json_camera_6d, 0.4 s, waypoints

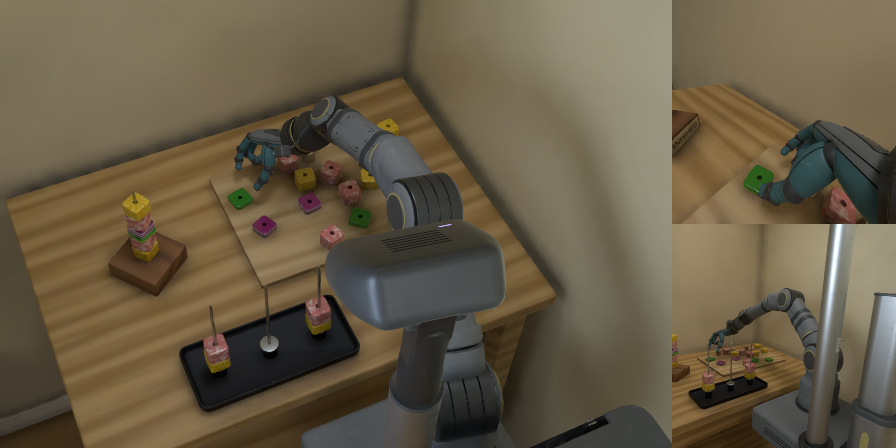R -152 -87 1712, -41 77 49, -61 -63 48, 29, tips 13 11 105, 12 67 105, 5 37 62. Base. Camera 1368, 2 -62 -79
{"arm": {"position": [-0.152, -0.087, 1.712], "rotation": [-0.675, 0.106, -0.730, -0.615, -0.628, 0.477], "gripper": 0.029, "thumb": [0.013, 0.011, 0.105], "index": [0.012, 0.067, 0.105], "middle": [0.005, 0.037, 0.062]}, "base": [0.000, 0.000, 0.000]}

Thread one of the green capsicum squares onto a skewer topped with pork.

{"arm": {"position": [-0.168, -0.055, 1.735], "rotation": [-0.674, 0.106, -0.731, -0.615, -0.628, 0.477], "gripper": 0.029, "thumb": [0.013, 0.010, 0.105], "index": [0.012, 0.067, 0.105], "middle": [0.005, 0.037, 0.062]}, "base": [0.000, 0.000, 0.000]}
